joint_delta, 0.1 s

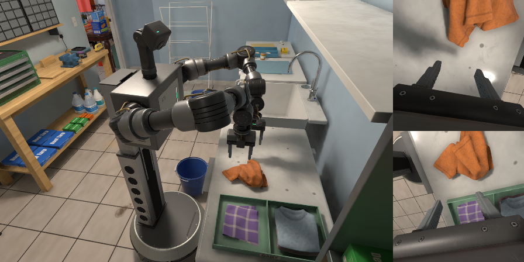R joints 115 15 -108 109 -71 20 87, 480 -104 1042, 0 0 -100, 99 11 0, 70. L joints 101 28 -112 107 -57 6 85, 514 133 942, 3 -26 -97, -99 -11 0, 70. Torso joints 746. Base. Camera 556 -858 1713, -27 77 -58, 95 30 -4

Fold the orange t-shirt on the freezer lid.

R500502499500500500498500 L499462494474487507487489 B500500500
